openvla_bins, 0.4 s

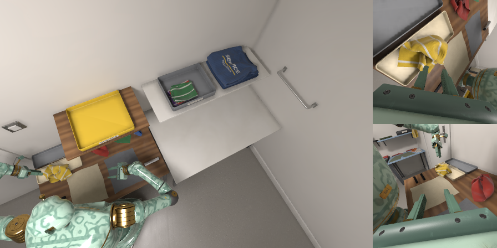R -517 334 1317, -95 22 23, -12 -92 38, 45. L -1014 340 1345, 55 31 77, 78 15 -61, 32. Base. Camera 2344, 7 -39 -92

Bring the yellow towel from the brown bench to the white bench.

128 128 128 128 128 128 104 113 134 142 113 149 138 66 128 128 128
